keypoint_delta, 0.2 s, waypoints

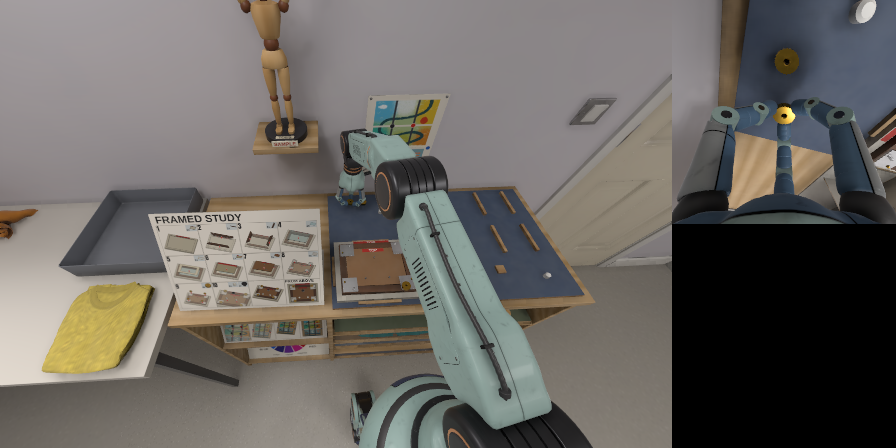R 54 688 633, 0 100 0, -11 -1 -99, 19, tips 0 -17 145, 15 9 145, -15 9 146. Base. Camera 737, 0 80 61, 100 0 0

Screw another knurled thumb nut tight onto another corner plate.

R498470480499499486503499515t500507497i488494494m512493494 B500500500
